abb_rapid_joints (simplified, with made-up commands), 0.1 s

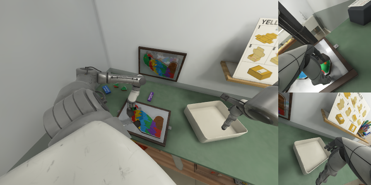R joints 79 41 -64 113 -127 93 -97, 561 -24 305, 0 0 -100, 100 0 0, 104, tips 9 -10 133, 25 112 135, 7 113 135, -11 113 131. L joints 14 69 -36 101 95 -96 -127, 375 481 29, 1 0 -100, 88 47 0, 36, tips 13 -14 134, 17 -86 135, 7 -47 75, -11 -44 67. Torso joints 821. Base. Head 50 47. Camera 106 63 719, 44 52 -73, 77 -64 0
T_ROB_R: MoveAbsJ [79.1,41.2,-63.9,112.7,-127.1,93.1,-96.8], v10, fine, tool0;
T_ROB_R: g_MoveTo 103.7;
T_ROB_R: Set_thumb [8.8,-10.0,133.1];
T_ROB_R: Set_index [24.9,112.2,134.9];
T_ROB_R: Set_middle [6.5,112.7,135.3];
T_ROB_R: Set_ring [-11.4,113.1,131.3];
T_ROB_L: MoveAbsJ [14.4,68.7,-35.8,101.4,95.1,-96.1,-126.7], v10, fine, tool0;
T_ROB_L: g_MoveTo 35.7;
T_ROB_L: Set_thumb [12.7,-14.4,133.8];
T_ROB_L: Set_index [16.7,-85.7,135.2];
T_ROB_L: Set_middle [7.0,-46.9,75.0];
T_ROB_L: Set_ring [-10.9,-44.2,67.0];
Set_torso [821.1];
Set_base [0.0,0.0,0.0];
Set_head [50.0,47.0];

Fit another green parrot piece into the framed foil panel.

T_ROB_L: MoveAbsJ [15.1,69.2,-35.2,101.4,96.5,-96.8,-125.0], v30, fine, tool0;
T_ROB_L: g_MoveTo 39.4;
T_ROB_L: Set_thumb [12.3,-10.5,133.8];
T_ROB_L: Set_index [16.6,-84.6,134.8];
T_ROB_L: Set_middle [7.0,-46.9,79.4];
T_ROB_L: Set_ring [-10.9,-43.2,71.0];
Set_base [0.0,0.1,0.0];
